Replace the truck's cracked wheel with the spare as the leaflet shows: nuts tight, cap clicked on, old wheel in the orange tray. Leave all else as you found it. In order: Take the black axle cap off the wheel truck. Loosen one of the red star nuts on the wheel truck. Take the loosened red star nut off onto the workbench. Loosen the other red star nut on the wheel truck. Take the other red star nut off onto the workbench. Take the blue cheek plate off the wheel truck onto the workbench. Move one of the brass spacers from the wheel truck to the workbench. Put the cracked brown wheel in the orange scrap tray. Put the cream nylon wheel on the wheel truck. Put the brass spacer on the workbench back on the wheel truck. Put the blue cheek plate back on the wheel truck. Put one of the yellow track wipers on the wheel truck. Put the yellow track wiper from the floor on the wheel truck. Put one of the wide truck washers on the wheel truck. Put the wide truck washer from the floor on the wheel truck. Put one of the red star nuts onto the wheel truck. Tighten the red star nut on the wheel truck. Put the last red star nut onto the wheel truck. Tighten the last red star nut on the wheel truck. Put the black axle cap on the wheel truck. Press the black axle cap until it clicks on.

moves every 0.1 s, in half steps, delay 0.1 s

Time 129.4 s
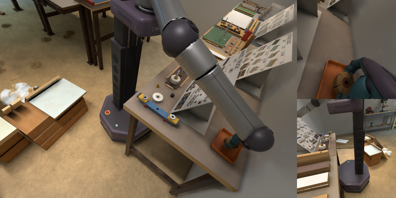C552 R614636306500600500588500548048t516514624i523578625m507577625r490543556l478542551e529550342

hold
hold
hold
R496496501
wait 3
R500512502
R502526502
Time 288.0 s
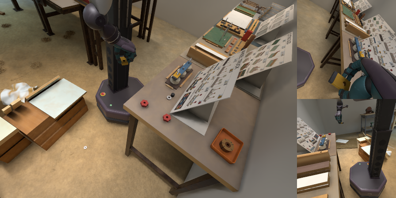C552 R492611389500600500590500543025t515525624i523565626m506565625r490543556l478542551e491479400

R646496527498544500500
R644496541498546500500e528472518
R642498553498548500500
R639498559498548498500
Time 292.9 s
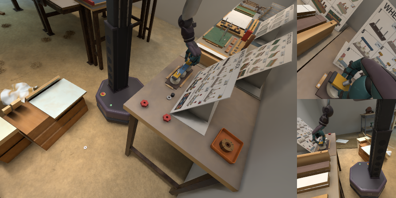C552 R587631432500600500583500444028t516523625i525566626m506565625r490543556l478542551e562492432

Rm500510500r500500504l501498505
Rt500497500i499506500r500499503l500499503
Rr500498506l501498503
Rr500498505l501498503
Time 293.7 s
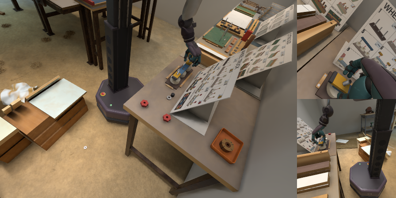C552 R587631432500600500583500444045t515517625i524577626m506577625r490540565l479538558e562493432

R496484501
R496474501l500501501
R498462500
R498450500
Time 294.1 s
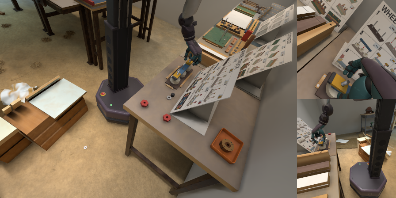C552 R587628432500600500583500444044t515517625i524577626m506577625r490540566l478539559e562490432

R498436500
R496442501
R498460502
hold
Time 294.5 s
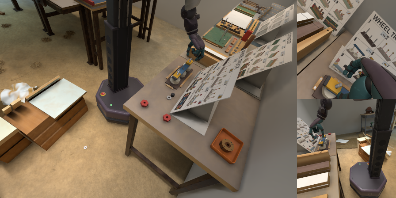C552 R587619432500600500583500444044t515517625i524577626m506577625r490540566l478539559e558481434

hold
hold
hold
Rt500497500i499504501m500495498
Rt500488501i497514501m499480487
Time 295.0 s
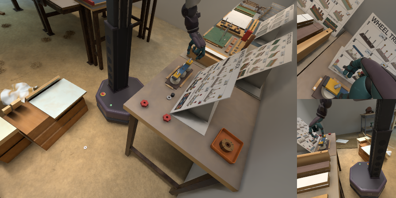C552 R587618432500600500583500444044t515517625i524577626m506576625r490540566l478539559e558479435

Rt500478500i495522500m499472471
Rt500476498i494522497m500475459
Rt500483497i494515497m501488466
Rm501496484
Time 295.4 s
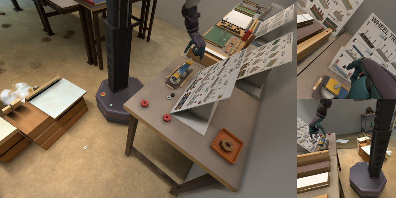C552 R587618432500600500583500444064t515494624i518601625m506545587r490540566l478539559e558479435

Rm500499494
Rm500500496
hold
R496498499t500503501i500495501
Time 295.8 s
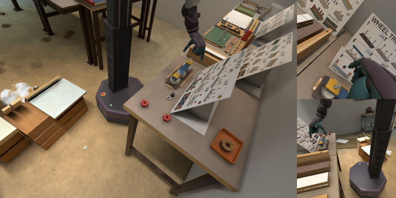C552 R587618432500600500583500444071t515488623i515606623m506544575r490540566l478539559e558479435

R492492489500508500500t501516501i500482499
R483480475500520500500t501517498i500483498
R467476447500530500500t500513495i500485490
R451476418500534498500t500510488i501488484
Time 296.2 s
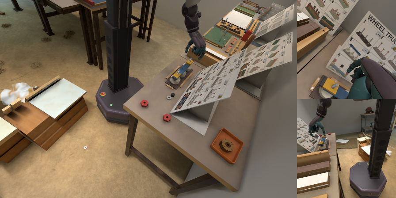C552 R586616430500600500579500439046t515504623i515588622m506544574r490540566l478539559e557478435

R439484390500534498500t500510485i501490487
R431494375500532500500t501512488i501492493
R428504368500532500500t500506494i500497499
R426514368498530500500t500503498i500497500
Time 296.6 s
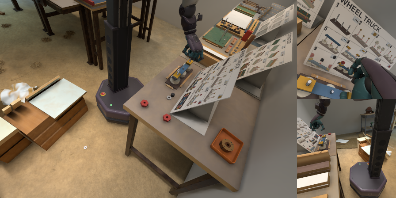C552 R576614412500600500565500424026t516518607i516574608m506544574r490540566l478539559e550475429

R426524370500530500500i500499500
R426534372498528500500t501504499i501496499m500500499r500500498l501500499
R429550376500530500500t500501500i500499500m500499500r500500499l501500500
R432564381500530500500t501504500i501496499m500500499r500500499l500500499
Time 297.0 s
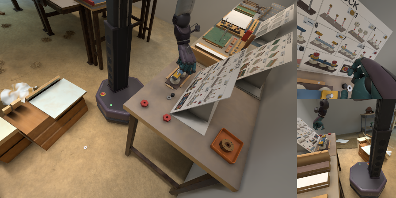C552 R563618389500600500551500414022t516521606i517571607m506544574r490540565l479539559e541478417

R442582397500532500500t500500501i499502500m500500501r500500501l500500501
R454594416498532500500
R467592447498528500500t500499500
R480578471498520500500i500501500
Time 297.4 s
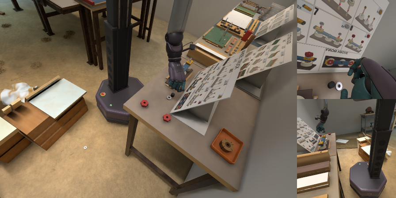C552 R554633372500600500534500406022t516521607i517572607m506543575r490540566l479539559e536491407

R490552488498512500500
hold
hold
hold
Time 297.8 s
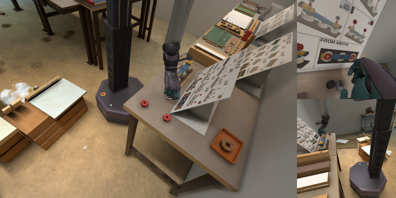C552 R552641370500600500528500404022t517521607i517573607m506544575r490540566l479539560e538502405

hold
hold
R498516500
R498532500
R498542500
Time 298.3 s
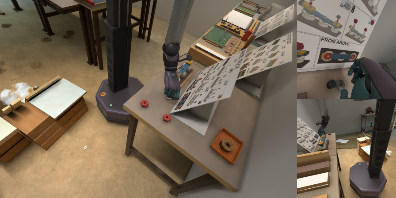C552 R552643370500600500528500404022t517521607i517573607m506544575r490540566l479539560e538503405

R498540500
R498532500500502500500
R498524500
hold
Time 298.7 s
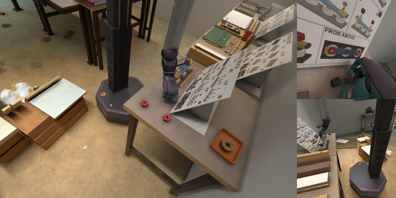C552 R552649369500600500527500404022t517521607i517573607m506544575r490540566l479539560e539510404

R498506500500500500500
hold
R498500502i500500501
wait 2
Rt500505500i500495501
Ri500495500
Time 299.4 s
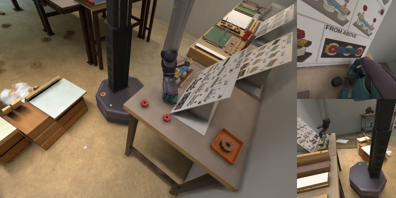C552 R552651369500600500527500404022t517521606i517572607m506544575r490540566l479539560e539512404

Ri501495500
Rt501502500i501495500
hold
Rt500502500i500496501
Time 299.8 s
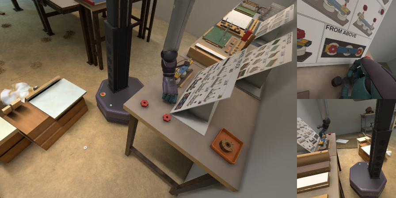C552 R552651369500600500527500404013t517526607i518566607m506543575r490540566l479539560e539512404

Rt500499500i500499500
Rt500501499i500498499m500500498r500500498l500500498
R498498502t500502498i500498498m500500497r500500497
R498488502t500504499i500496499m500500497r500500497l501500497
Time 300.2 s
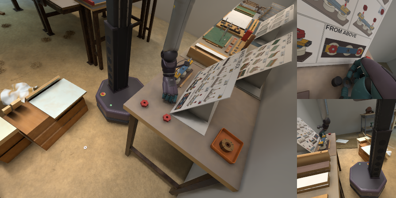C552 R552651369500600500527500404013t517526606i518564607m506544573r490540565l479539558e539512404

R498480500m500500497r500500497
R498474500m500500497r500500497l501501498
R498474500t501503499i501496499m500500497r500500497l500500498
R498474502m500500497r500500497l500500498
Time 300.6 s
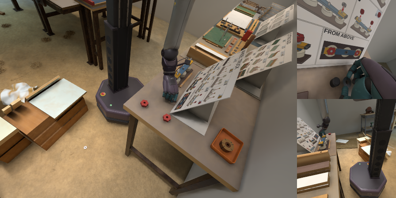C552 R552648369500600500527500404011t517528606i518564608m506544569r490540561l479540556e539509404

R501464504500498500500i501495498m500500497l500500498
R504444511500494500500
R513426524500488500500t499503499m500501498r500501499l500501499
R520418541500486500500
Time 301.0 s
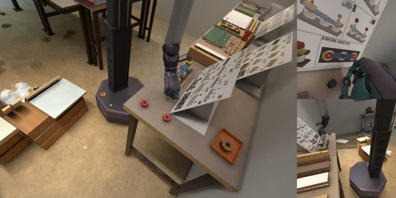C552 R553641370500600500529500404011t518528607i518564608m506544566r490540559l479540553e539504405

R530424559500486500500
R536434572500486500500m500500499r499501499l500501499
R541446581500486500500
R542454585500488500500e528454544
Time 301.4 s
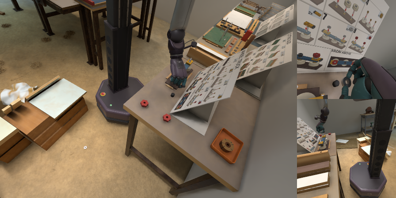C552 R558628380500600499537500407011t517528607i518564608m506545565r490541558l478541552e540491410

R544462587500488500500e532462547
R544468589502488500500e535470550
R545476591502488500500e541476554
R547480592500488500500
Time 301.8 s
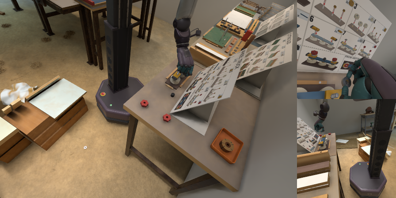C552 R566622395500600500543500410011t517528607i518564608m506544564r490542558l478541552e546483418

R547484594500488500500
R547486594500488500500
R547492594500488500500
R547498594500488500500
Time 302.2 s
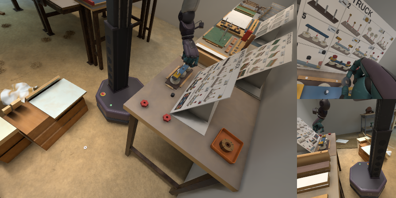C552 R575619410500600500550500413011t517528607i518564608m506544564r490542558l478541552e553480428

R547502592500486500500
R545510591502484500500
R539516578502484500500
R528522561500484498500
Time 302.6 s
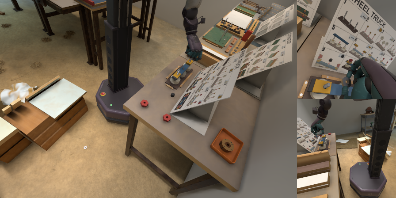C552 R583620426499600500557500418011t517528607i518564608m506544564r490542558l478541552e561481439

R517520537500486498500
R507512519
hold
hold
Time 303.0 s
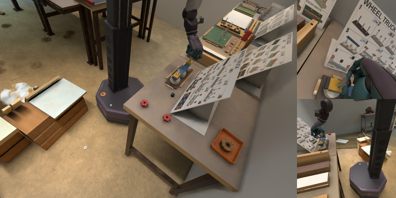C552 R587624432500600500562500422011t517528607i518564608m506544564r490542558l478541552e564485442

hold
R496502499
R496506497
R496508497
R496510499
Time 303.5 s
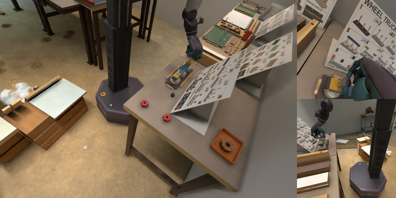C552 R587624432500600500563500422011t517528607i518564608m506544564r490542558l478541552e565485442

R496510499
R496510499
R498510500
R498508500
